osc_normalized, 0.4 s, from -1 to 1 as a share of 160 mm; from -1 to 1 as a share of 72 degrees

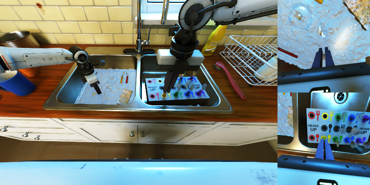R 404 -122 180, 0 0 -100, -3 -100 0, 4. L 521 262 13, 0 0 -100, -80 -59 0, 10. Base. Head 0 52. Camera 145 0 489, 62 0 -79, 0 -100 0

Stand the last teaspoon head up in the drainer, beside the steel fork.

[0.000, 0.000, 0.028, 0.000, 0.000, 0.000, 0.60, 0.003, -0.003, 0.031, -0.003, 0.000, -0.004, 1.00, 0.000, 0.000, 0.000, 0.000, 0.000]
